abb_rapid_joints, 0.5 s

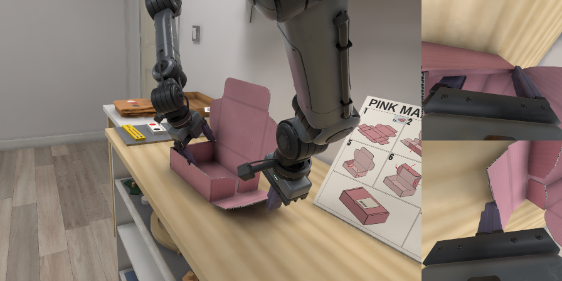R joints 3 50 -50 91 -32 -16 89, 320 -237 52, 18 42 -89, -2 91 42, 0. L joints 46 19 -128 92 -6 -77 57, 307 104 52, 58 14 -80, 76 27 59, 86. Torso joints 638. Base. Camera -93 -693 402, 45 83 -34, 89 -46 6
T_ROB_R: MoveAbsJ [3.2,50.5,-49.8,91.2,-32.4,-15.6,88.9], vmax, fine, tool0;
T_ROB_R: g_MoveTo 0.0;
T_ROB_L: MoveAbsJ [46.1,19.4,-127.6,92.1,-6.0,-76.6,57.1], vmax, fine, tool0;
T_ROB_L: g_MoveTo 86.0;
Set_torso [638.2];
Set_base [0.0,0.0,0.0];

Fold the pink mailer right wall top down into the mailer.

T_ROB_R: MoveAbsJ [14.9,44.9,-52.6,96.8,-57.4,-25.6,103.2], vmax, fine, tool0;
T_ROB_R: g_MoveTo 49.7;
T_ROB_L: MoveAbsJ [44.6,20.8,-125.2,91.4,-7.8,-73.1,56.2], vmax, fine, tool0;
T_ROB_L: g_MoveTo 83.3;
Set_torso [637.1];
Set_base [0.0,-0.1,0.0];
